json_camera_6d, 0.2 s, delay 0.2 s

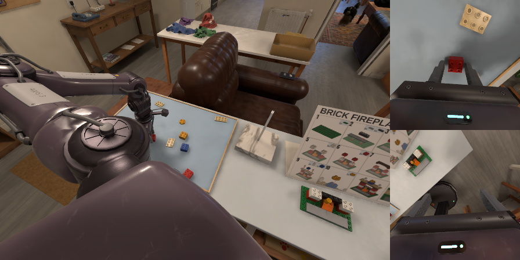R 517 237 170, 4 63 78, 51 66 -56, 110. L -207 29 758, 0 64 77, 5 77 -64, 45. Base. Head 54 50. Camera 635, 0 -63 -77
{"right": {"position": [0.517, 0.237, 0.170], "rotation": [0.860, -0.417, 0.295, 0.509, 0.657, -0.556], "gripper": 0.110}, "left": {"position": [-0.207, 0.029, 0.758], "rotation": [0.999, -0.037, 0.029, 0.047, 0.771, -0.636], "gripper": 0.045}, "base": [0.000, 0.000, 0.000], "head": [0.941, 0.881]}

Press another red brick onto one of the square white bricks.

{"right": {"position": [0.516, 0.237, 0.170], "rotation": [0.860, -0.417, 0.295, 0.509, 0.657, -0.556], "gripper": 0.110}, "left": {"position": [-0.206, 0.033, 0.761], "rotation": [0.999, -0.036, 0.029, 0.046, 0.771, -0.635], "gripper": 0.005}, "base": [0.000, 0.000, 0.001], "head": [0.940, 0.880]}
